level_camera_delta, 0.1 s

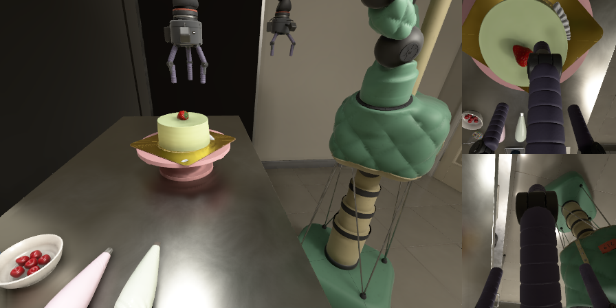R 220 23 1103, 0 100 0, 63 0 78, 102. L -121 83 664, 0 100 0, 81 0 59, 80. Camera 376, 1 44 90, 100 -2 0

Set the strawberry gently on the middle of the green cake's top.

R500500500500500500500 L502495500500500500500
